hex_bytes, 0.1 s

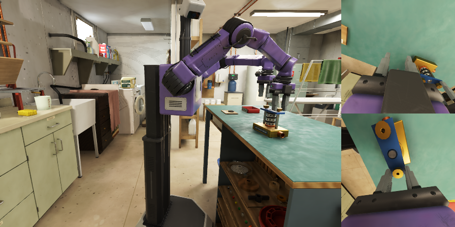R 534 161 839, -1 100 0, 100 1 2, 37. L 592 127 1097, 0 100 0, 32 0 -95, 44. Base. Camera 307, 0 22 98, 100 0 0

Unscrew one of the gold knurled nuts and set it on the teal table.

8008008007FE7FF83E9BA80080080080080080088F800800800
